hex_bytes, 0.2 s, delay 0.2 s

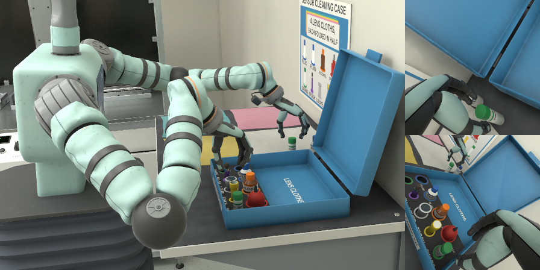R 35 439 1009, 1 100 0, 90 0 43, 36, tips 12 15 105, 17 63 105, 4 63 105. L 232 512 1363, 0 100 0, -98 0 21, 40, tips 12 -13 104, 18 -65 105, 4 -66 105. Base. Camera 591, -2 34 94, 100 7 0

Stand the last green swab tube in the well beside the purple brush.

8008008008008008008C48008008008008008008008008007F980881D8008008007F8800800800800800800800800800800800800
